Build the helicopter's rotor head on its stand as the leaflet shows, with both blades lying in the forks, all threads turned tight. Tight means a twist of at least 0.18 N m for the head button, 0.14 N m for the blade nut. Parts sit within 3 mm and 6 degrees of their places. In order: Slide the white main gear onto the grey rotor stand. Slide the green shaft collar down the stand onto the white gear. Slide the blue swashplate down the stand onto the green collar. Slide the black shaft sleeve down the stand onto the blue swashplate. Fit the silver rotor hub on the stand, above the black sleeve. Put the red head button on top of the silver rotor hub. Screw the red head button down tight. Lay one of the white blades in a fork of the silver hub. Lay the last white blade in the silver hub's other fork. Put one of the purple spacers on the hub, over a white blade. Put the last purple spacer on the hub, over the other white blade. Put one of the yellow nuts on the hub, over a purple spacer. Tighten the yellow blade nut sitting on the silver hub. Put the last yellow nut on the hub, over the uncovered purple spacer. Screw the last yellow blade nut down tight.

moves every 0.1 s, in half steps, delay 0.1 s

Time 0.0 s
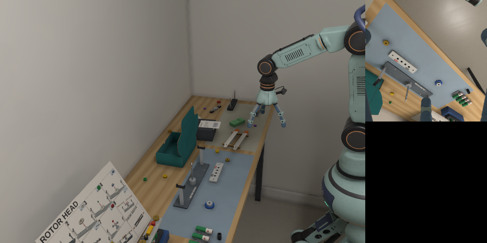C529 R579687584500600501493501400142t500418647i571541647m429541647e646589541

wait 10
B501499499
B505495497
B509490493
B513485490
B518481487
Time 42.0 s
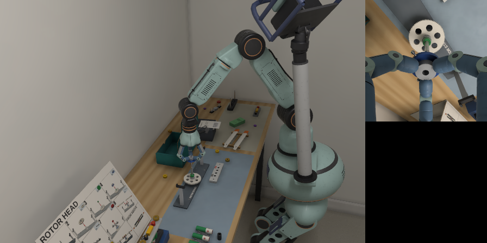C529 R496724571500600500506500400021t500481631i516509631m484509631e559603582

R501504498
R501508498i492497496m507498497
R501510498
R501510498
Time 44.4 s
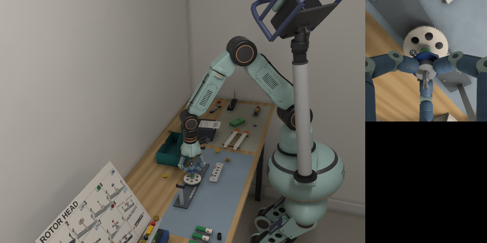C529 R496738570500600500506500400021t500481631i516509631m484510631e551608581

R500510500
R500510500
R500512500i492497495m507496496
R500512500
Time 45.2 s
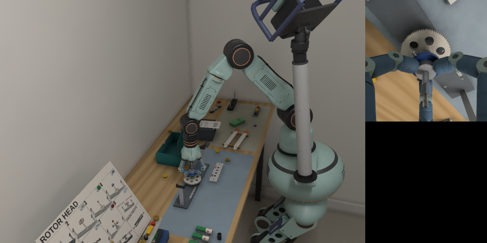C529 R496743570500600500506500400021t500481631i515509631m483509631e548611580

R500506500
hold
hold
R500498500t500503499i495497497m506498497
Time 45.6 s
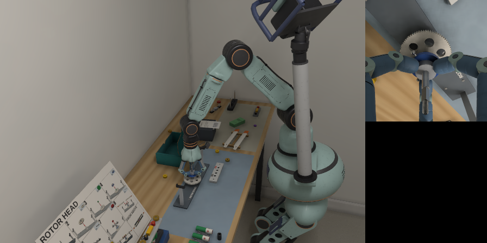C529 R496744570500600500506500400021t500481631i515509631m483509631e547612580

R500496500t500501500i498499499m502499499
R500492500t500499500i501501500m499500500
R500484500t500497500i502502500m497502500
R500466500500502500500t500495500i504502500m496502500
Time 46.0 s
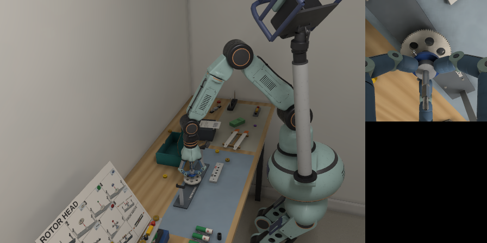C529 R496743570500600500506500400024t500480632i517510631m482509632e548611580

R500450500
R500434500500502500500i503502500m498502500
R501428498i503501501m499501501
R503440486t500499501i502501501m499501501
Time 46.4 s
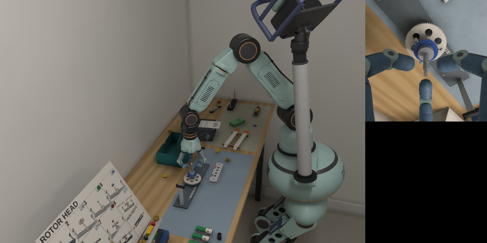C529 R496730570499600500505500400032t500476632i520512631m479512632e554606581

R507460470498496499500t500501501i501500501
R515482448498492499500t500503499i497498499m503499499
R521500427501488498500t500501500i500500501m501500500
R526514405501486498500t500503499i497498499m504498499
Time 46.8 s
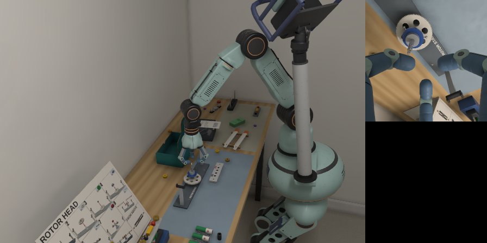C529 R499723562500600500509500400031t500477632i520512632m480512632e560602580

R529520391500486500500t500499501i500500501m500500501
R533522382498486499500t500502500i497498499m503498499
R535522376498488499500t500499501i500500501m499500501
R536522373498490499500
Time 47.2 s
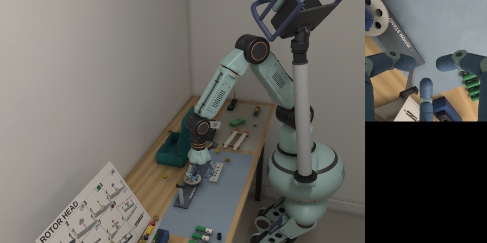C529 R506727538500600501519500402027t500478632i519511632m482511632e559603570

R536524373498492499500
R536524375498494499500
R533524376497494501500
R531524386497494501500
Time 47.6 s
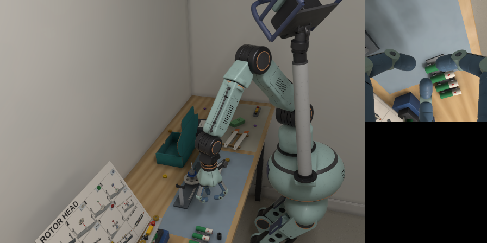C529 R515733507500600501525501403029t500477633i519511633m480511633e558610551

R528526402498496499500
R520534428498496499500
R511542453
R505536476
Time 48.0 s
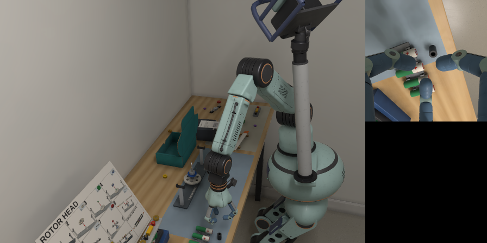C529 R519739491500600500528500404029t500477633i519511633m480511633e557616542

R503526492
R501512498
hold
hold
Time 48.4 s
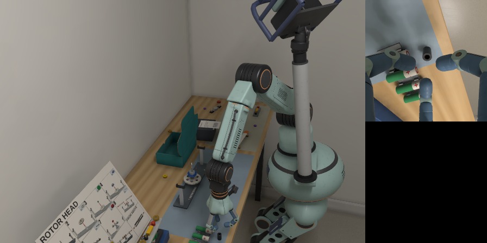C529 R520744489500600500528500404029t500477633i519511633m480511633e556619538

hold
R498510499t500502500i499500500m501500500
R497522497
R495538496
R495548496
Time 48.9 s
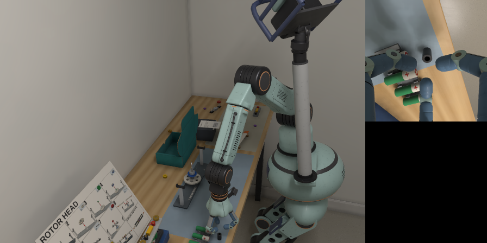C529 R519747488500600500528500404027t500479633i519511633m481511633e555621537

R497546497
R501538498i500499500m501499500
R500526500t500502499i497498498m503498498
R500516500t500503500i498498500m503498500
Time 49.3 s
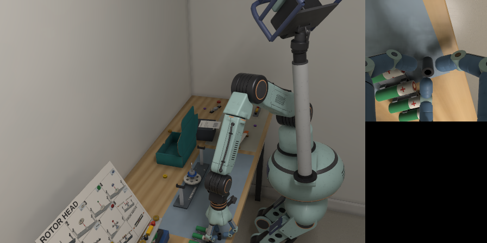C529 R519756488500600500528500404026t500479633i518511633m482511633e552627533

Rt500502498i497498498m503498498
Rt500499500i500500501m499500500
R500500500t500502499i497498499m503499499
Rt500503501i497498501m503499501
Rt500504501i496498501
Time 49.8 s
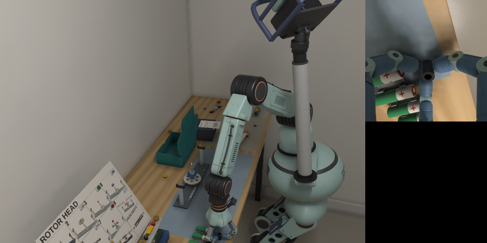C529 R519758488500600500528500404019t500482632i515508632m485509631e551628533

Rt500504501i496498501m503498501
Rt500504500i498499500m501499500
Rt500504500i500501499m499500500
Rt500501499i497499498m502499499
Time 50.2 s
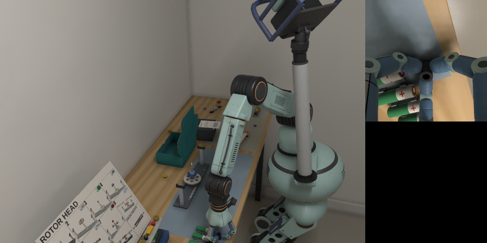C529 R519758488500600500528500404013t500486633i513507633m487508633e551628533

Rt500502497i493496495m507497496
Rt500504496i490494494m510495494
Rt500505496m510495494
hold
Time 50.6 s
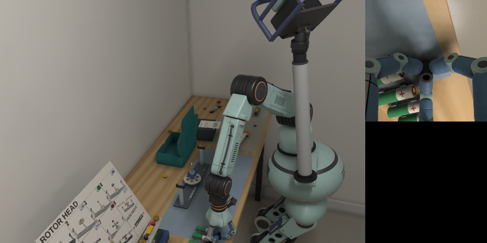C529 R519758488500600500528500404011t500487632i512506632m487507632e551628533

hold
R500490500
R500480500500502500500
R499464508502504501500
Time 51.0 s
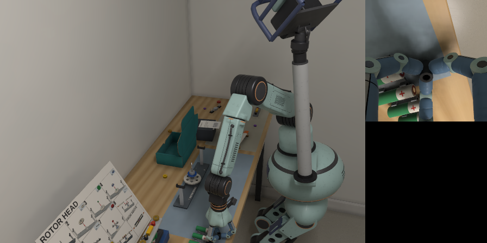C529 R519757488500600500528500404011t500487631i511506632m488507632e551628533

R494450521502506501500
R486448548500510500500
R480452578500516500500
R473452603501522498500
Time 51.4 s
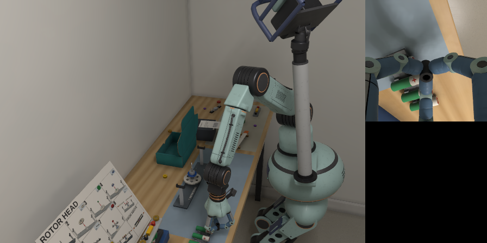C529 R517747493499600500523500403011t500487631i511506632m488507632e554621539

R469450619501528498500
R468452622500532500500
R467452624502534501500
R466452626503536499500
